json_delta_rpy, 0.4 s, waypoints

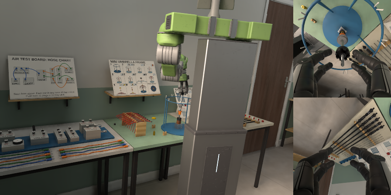R 429 -519 378, 35 -31 -88, 53 84 -9, 39, tips 18 -28 147, 18 27 146, -18 27 146, -18 -27 146. L 578 -142 307, -10 -14 -98, 80 -60 0, 47, tips 18 31 147, 18 -31 147, -18 -31 146, -18 31 146. Base. Camera -1026 612 639, 94 -27 -22, -26 -96 7

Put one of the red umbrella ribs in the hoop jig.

{"right": {"position": {"x": -0.1, "y": 0.0, "z": 0.1}, "thumb": {"thumb_x": 0.0, "thumb_y": -0.2, "thumb_z": 0.0}, "index": {"index_x": 0.0, "index_y": 0.7, "index_z": 0.5}, "middle": {"middle_x": 0.0, "middle_y": 0.7, "middle_z": 0.5}, "ring": {"ring_x": 0.0, "ring_y": -0.7, "ring_z": 0.5}}, "left": {"position": {"x": 5.8, "y": 8.5, "z": 30.6}, "grip": 0.38, "thumb": {"thumb_x": 0.0, "thumb_y": 0.6, "thumb_z": -0.1}, "index": {"index_x": 0.0, "index_y": -0.7, "index_z": -0.1}, "middle": {"middle_x": 0.0, "middle_y": 0.5, "middle_z": 0.2}, "ring": {"ring_x": 0.0, "ring_y": 0.2, "ring_z": 0.0}}, "base": {"forward": -0.1, "left": 0.0, "turn_left": 0.0}}
